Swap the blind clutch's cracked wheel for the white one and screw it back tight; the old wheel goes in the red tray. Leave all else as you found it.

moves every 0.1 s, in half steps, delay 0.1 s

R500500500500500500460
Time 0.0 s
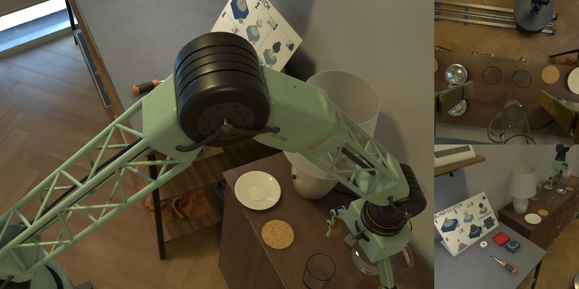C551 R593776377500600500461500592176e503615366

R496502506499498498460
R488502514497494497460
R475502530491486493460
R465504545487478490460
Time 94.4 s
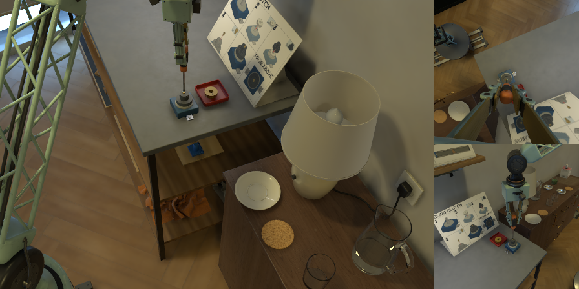C551 R479753543502600500518500598031e436611449

R501508502498584501500
R501508502498586501500
R503508501500586500500
R503508501500586500500
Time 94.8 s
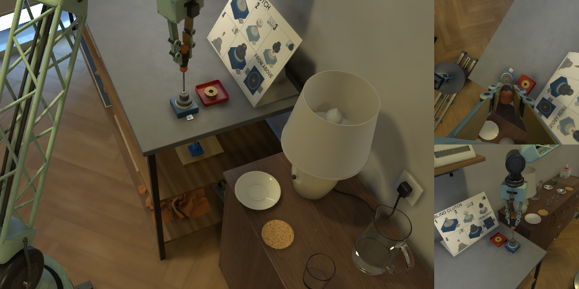C551 R480753544501600499577500564031e437612450

R503508501498586501500
R502508499497586499500
R502508499499586498500
R501506497499578498500
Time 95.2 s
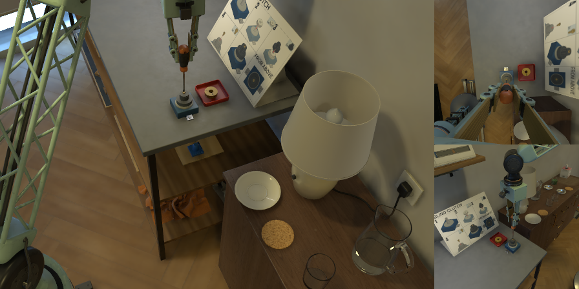C551 R480753544500600498600500506031e438613450

R502496499500548500500
R500488500500508500500
R498488501499462498500
R496494502499430498500
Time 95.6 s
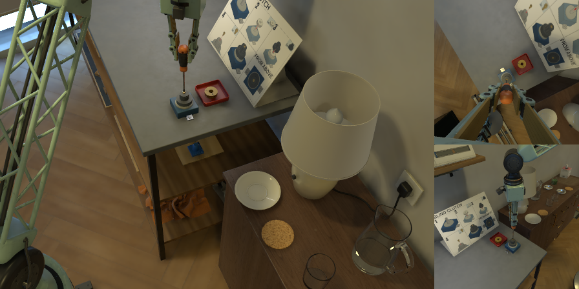C551 R481751543499600498599500483031e438612450

R496500502500418500500
R497498499500416500500
R497498499500418500500
R497500499500418500500
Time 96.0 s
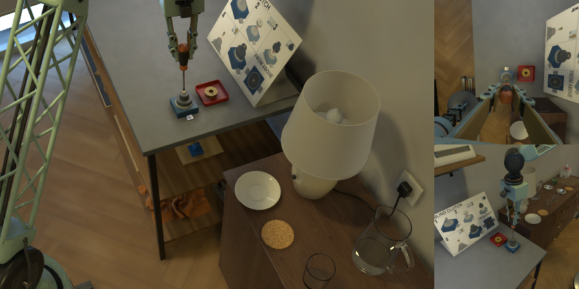C551 R480751544501600498594500535031e437612450

R497500497500418500500
R497500497498418501500
R497498499500418500500
R499500498500416500500
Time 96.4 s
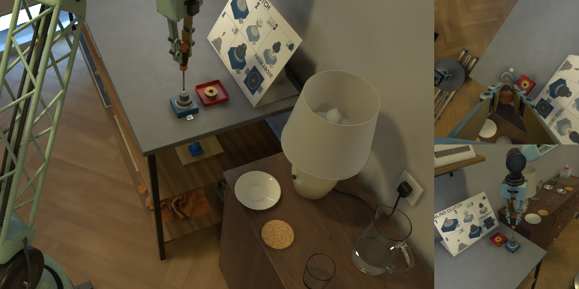C551 R479751543502600499550500586031e436611449

R498500496500416500500
R498500496500418500500
R498498496500418500500
R501498497500418500500
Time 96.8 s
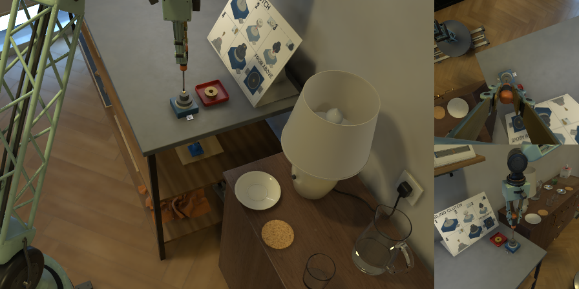C551 R479751543502600500491500600031e436610447

R501500497500420500500
R501500497498420501500
R501500497500420500500
R504500498500420500500
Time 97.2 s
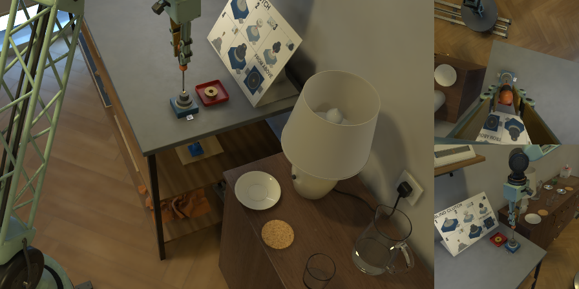C551 R479751542502600501436500577031e436609446

R504500498500420500500
R501500497500420500500
R501500497500420500500
R504498498500420500500
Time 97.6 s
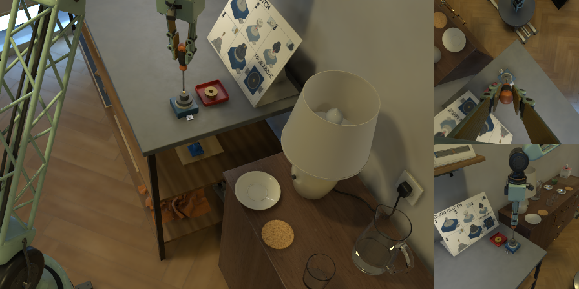C551 R480751542501600502406500535031e437609446

R504498500500420500500
R504500500500422500500
R504500500500420500500
R503500501500420500500
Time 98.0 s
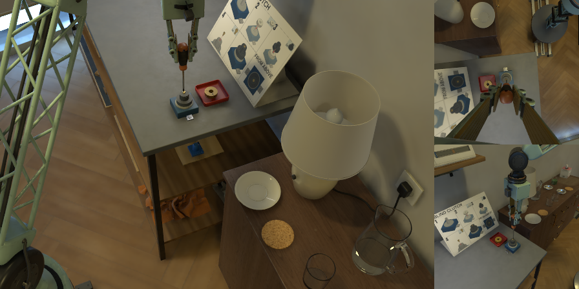C551 R481751542499600502405500470031e438610446

R503500501500420500500
R503500501502418499500
R503500501500418500500
R501498502500416500500
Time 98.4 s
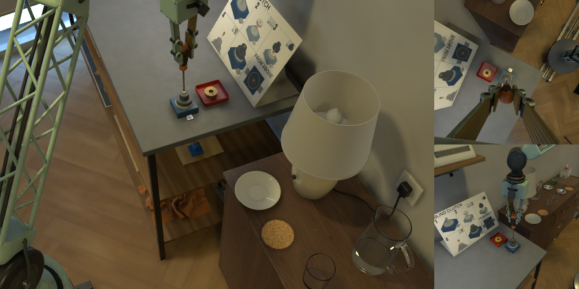C551 R481751542498600502439500421031e439610447

R502500504500416500500
R501500502500436500500
R501500502500470500500
R498500501502492499500
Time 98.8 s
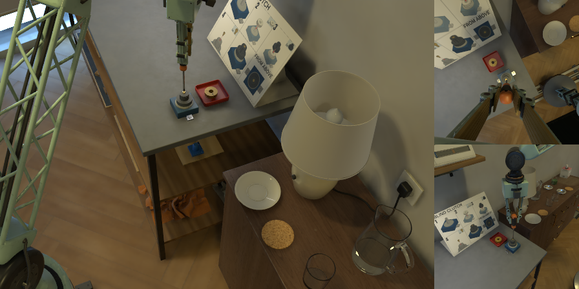C551 R481751542498600500483500401031e439611448

hold
hold
R502498499500500500500
R503500501
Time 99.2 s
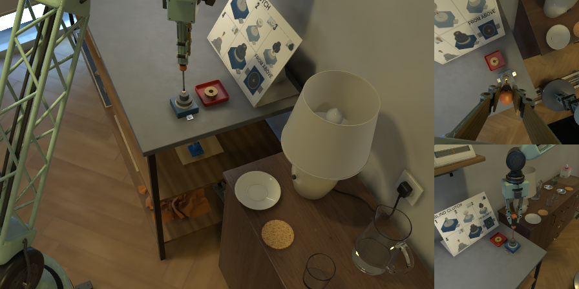C551 R481751542498600501487501401031e439611447

R502500504498500501500
R500506504
R500512500
R499514498501518502500
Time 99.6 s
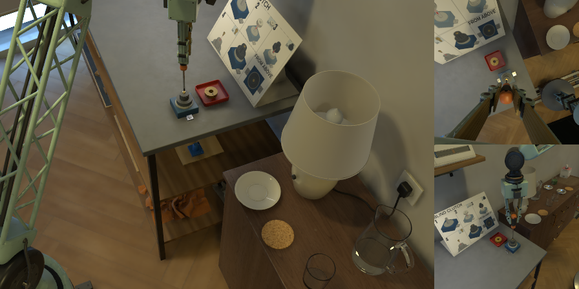C551 R482752543498600500487500401031e439612448

R499508498503550501500
R499504498500574500500
R497504499500584500500
R497504499500584500500
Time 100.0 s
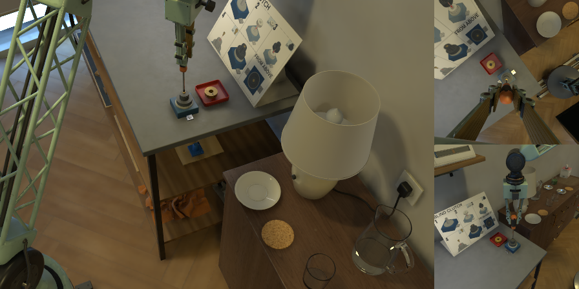C551 R481753542498600501450500413031e439611448

R497506499500582500500
R498506501500582500500
R500506500500580500500
R499506498502580499500
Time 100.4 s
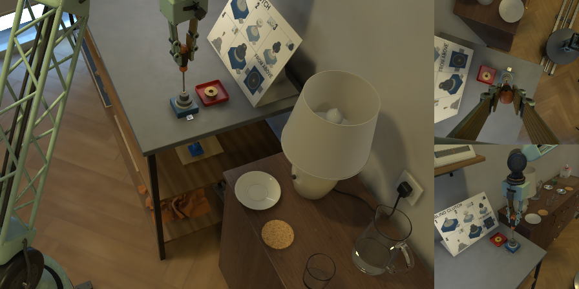C551 R481753542499600502410500457031e438610447

R500506500502580499500
R498506501500582500500
R499506503500580500500
R498506501500580500500
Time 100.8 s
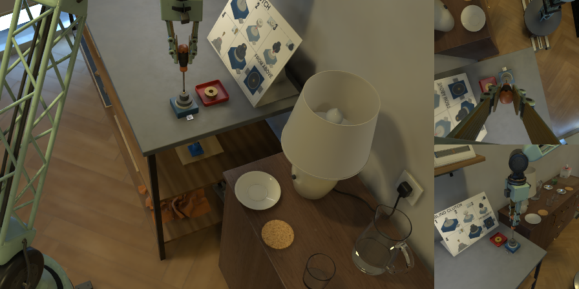C551 R480753542500600502401500515031e437610447

R498506501502580499500
R499506503502582499500
R499506503500582500500
R499506503500580500500
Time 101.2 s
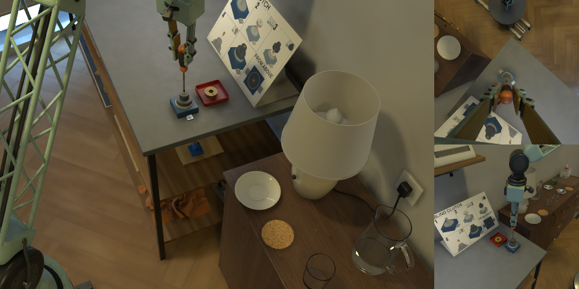C551 R480753542502600502421500562031e437610447

R501506502500580500500
R501506502502580499500
R501506502500580500500
R499506503502582499500
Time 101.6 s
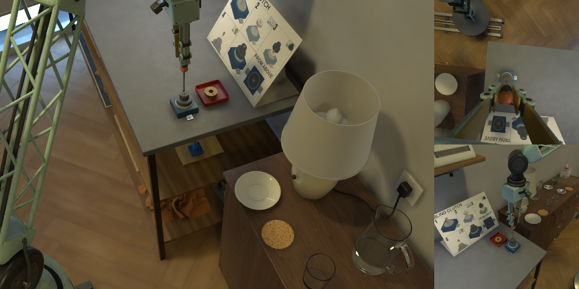C551 R480753543502600500476500597031e436611448

R499506503502582499500
R500506504500584500500
R502506504500584500500
R502506504502584499500
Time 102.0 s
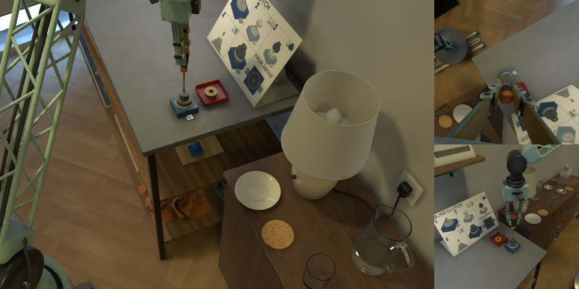C551 R480753543503600499529500596031e436612449

R503506501504584498500
R503506501502584499500
R503506503502584499500
R503506501502584499500
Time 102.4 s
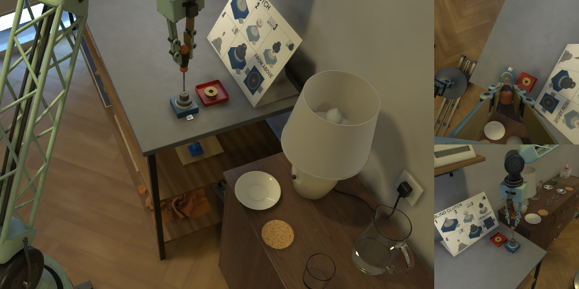C551 R480753544501600497583501555031e438613451

R503506501501584497500
R503506501502586499500
R503506501501584497500
R503498501502558499500
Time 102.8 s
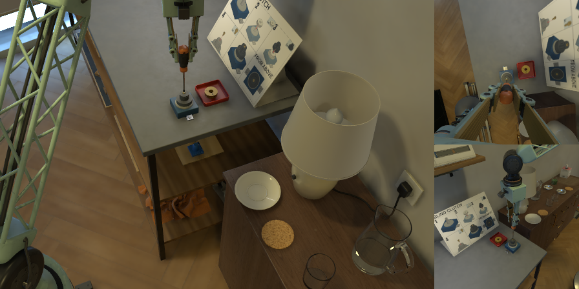C551 R481753544499600497600500496031e438614451

R503488501
R500484500501478497500
R497488499501440497500
R498498501499420498500
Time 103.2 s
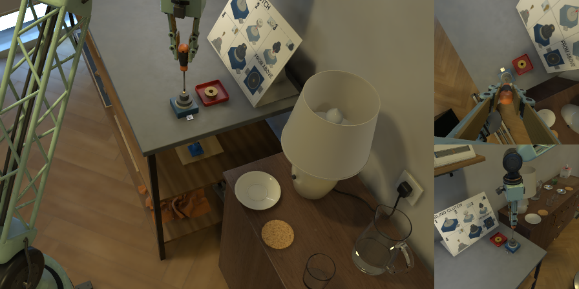C551 R481751544500600498600500492031e438612450

R498502501498416501500
R498500501498416501500
R497500499500416500500
R497498499500416500500
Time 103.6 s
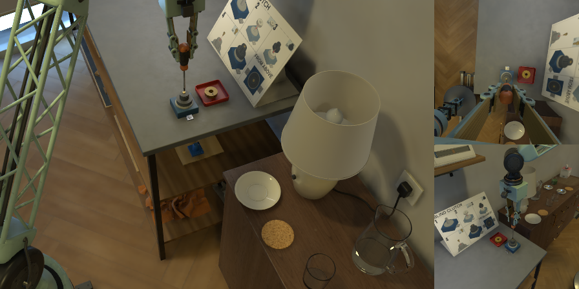C551 R480751544502600497586500552031e437612450

R497500497500418500500
R497500497500418500500
R499500498500418500500
R499498498500418500500
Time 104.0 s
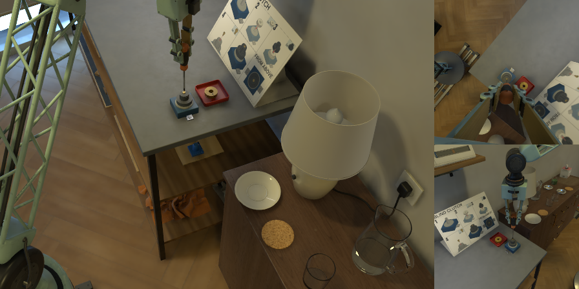C551 R480751543503600499547500588031e436611449

R501498497498420501500
R500498496500420500500
R499500498500420500500
R499500498500420500500
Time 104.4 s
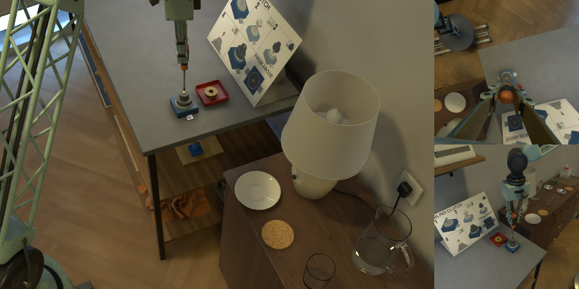C551 R480751543503600500489500599031e436610447

R502500499500420500500
R501500497498418501500
R501498497500418500500
R502500499500420500500
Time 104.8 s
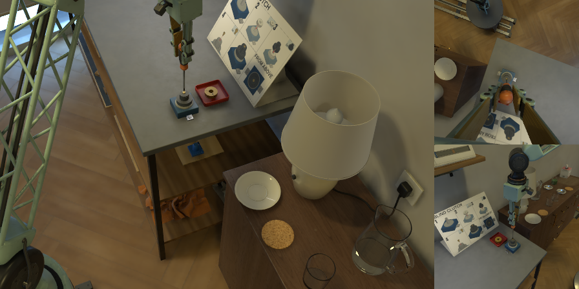C551 R480751542502600502429500570031e436609446

R503500497500420500500
R502500499500420500500
R502498499500420500500
R504498498500420500500
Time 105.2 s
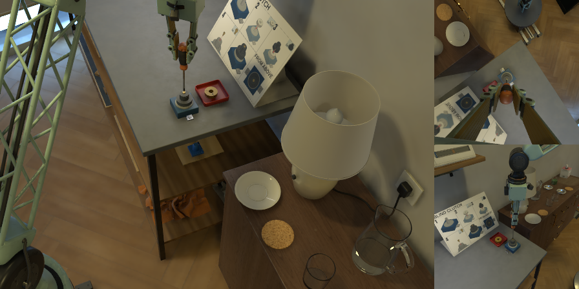C551 R480751542500600503402500519031e437609446

R504502500500420500500
R503500501500420500500
R503500501500420500500
R502498499500420500500
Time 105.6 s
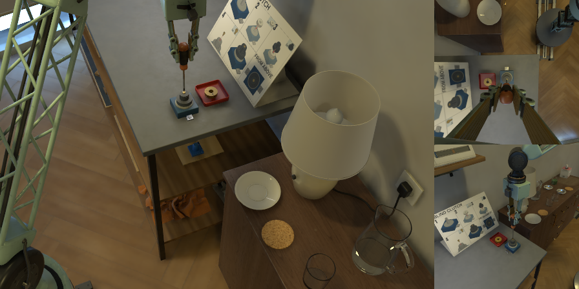C551 R481751542499600503406500467031e438610446

R503500501500420500500
R501500502500420500500
R501500502500418500500
R501498502500418500500
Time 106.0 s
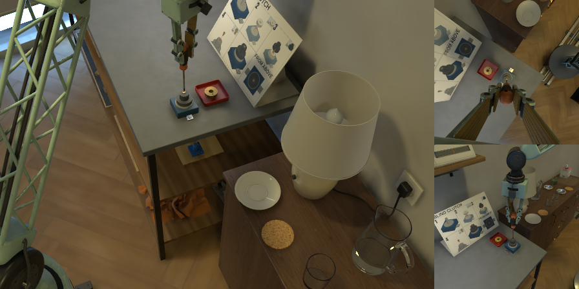C551 R481751542498600501440500420031e439611447

R502498504500424500500
R501500502500454500500
R500502500500484500500
hold
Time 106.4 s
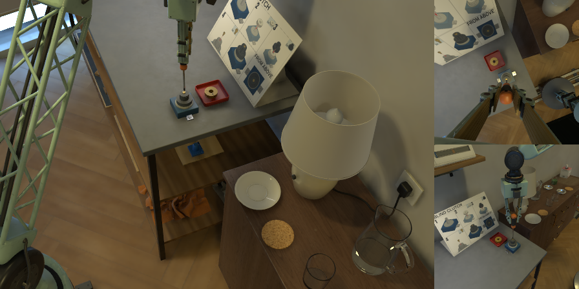C551 R482751543497600500487499401031e439612448

hold
R500502500501500502500
R498506501
R498512501
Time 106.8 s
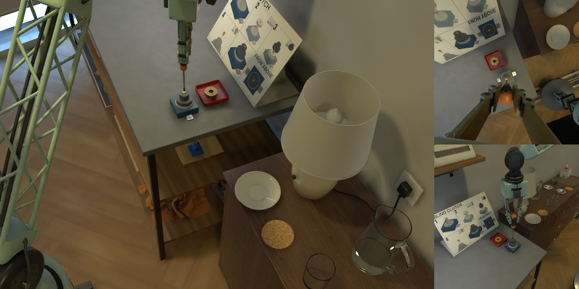C551 R482751543497600500487500401031e440612448

R499516498500504500500
R499512498500532500500
R499506498500564500500
R499506498498582501500
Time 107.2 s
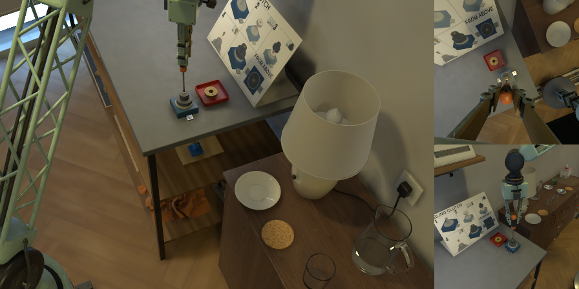C551 R481753543496600501479500402031e440612448

R499506498498586501500
R499506498501584502500
R497506499500582500500
R497506499500582500500
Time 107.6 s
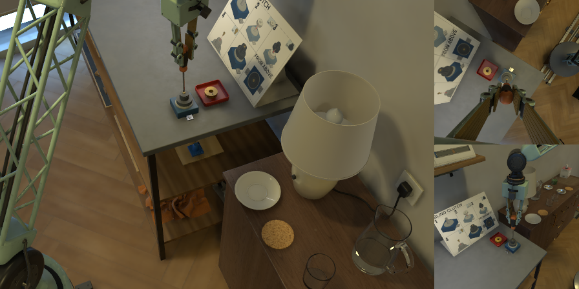C551 R481753542497600503427500432031e439610447

R497506499500582500500
R497506499501580502500
R498506501501580502500
R498506501501582502500
